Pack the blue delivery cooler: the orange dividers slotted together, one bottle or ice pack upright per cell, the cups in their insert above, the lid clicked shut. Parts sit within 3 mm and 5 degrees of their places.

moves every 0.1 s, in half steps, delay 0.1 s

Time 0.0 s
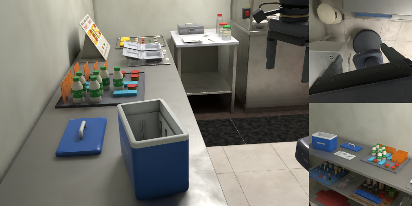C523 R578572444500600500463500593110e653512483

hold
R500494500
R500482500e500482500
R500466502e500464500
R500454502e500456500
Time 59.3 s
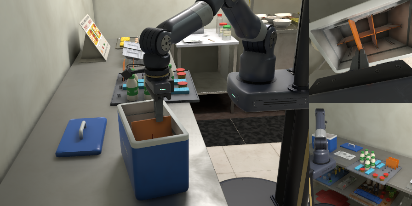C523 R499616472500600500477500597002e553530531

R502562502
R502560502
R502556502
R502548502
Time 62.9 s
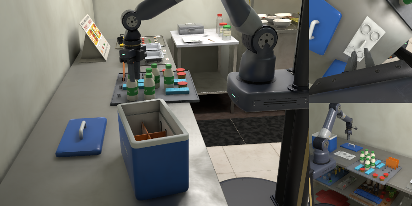C523 R477614570501600499563500578022e548510579

R476512611502524500500
R476512611500524500500
R476512611500526502500
R477512610502526500500
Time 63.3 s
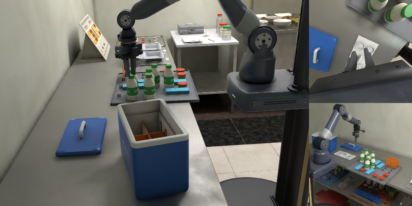C523 R471617593501600499577500564022e543514590

R477512610502526500500
R477512610500526500500
R478512612500526500500
R478512612502526500500
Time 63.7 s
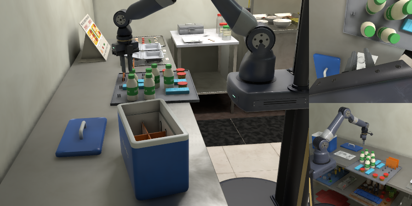C523 R466619617501600499588499548022e538520601

R477512608502528502500
R477514608502528502500
R477514608500528500500
R477514610500530500500
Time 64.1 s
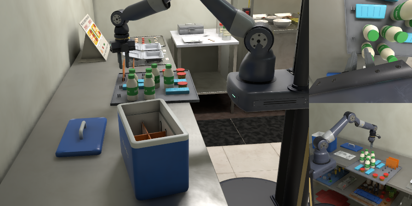C523 R460623641501600500596499529022e533531614

R477516608502532500500
R478518602502534500500
R484516572500530500500
R491512543502522502500
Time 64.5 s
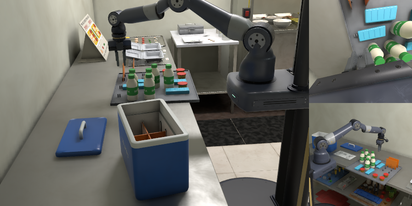C523 R456627661501600499600499505022e529548625

R498504518502512502500
R501500504
hold
hold
hold
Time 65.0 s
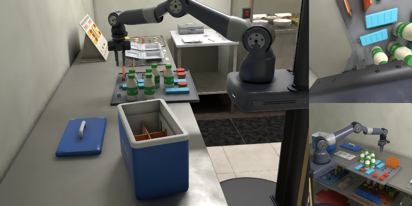C523 R455627664500600500600500500022e529550626

hold
R501498496
hold
hold
R502498498
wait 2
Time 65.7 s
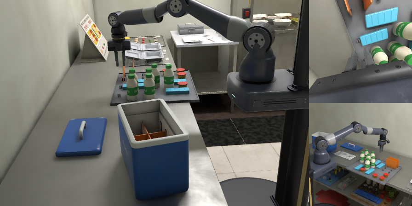C523 R455627663500600500600500500022e528550626

B500492500
B500477500
B501461501
B501452501
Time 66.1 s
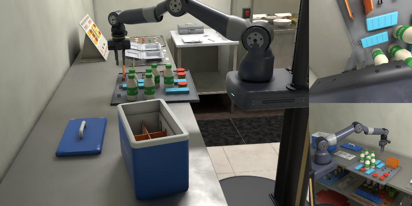C523 R455627671500600500600500500022e528550634

B501449500
B500453500
B500463501
B500479501
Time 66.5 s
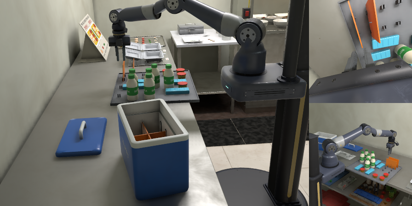C523 R453628692500600500600500500022e527550654

hold
hold
hold
hold
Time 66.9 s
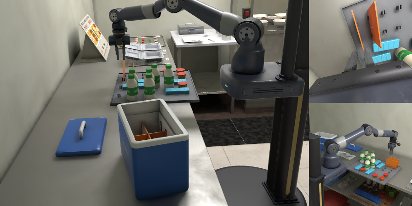C523 R453627692500600500600500500022e527549655

hold
hold
hold
R503516503
R507534506500502500500
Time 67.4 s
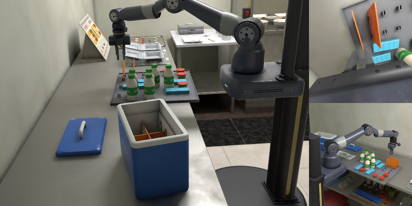C523 R453628693500600500600500500022e527550656

R505540505
R502530502
R502518498
hold
